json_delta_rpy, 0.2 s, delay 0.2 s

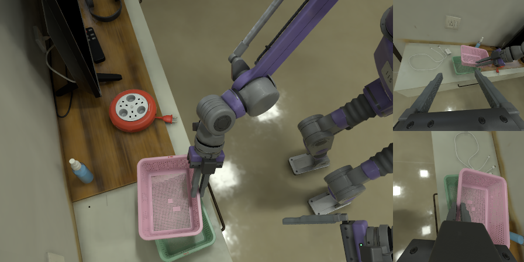R 595 31 145, 31 41 -86, 95 -22 24, 9. L 464 233 297, 73 -34 -59, -17 -93 33, 80. Camera 675 256 980, -14 -42 -89, -95 32 0

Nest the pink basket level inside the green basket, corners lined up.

{"right": {"position": {"x": -2.7, "y": 5.1, "z": -5.4}, "rotation": {"roll": 0.0, "pitch": 0.0, "yaw": 5.0}, "grip": 0.08}}
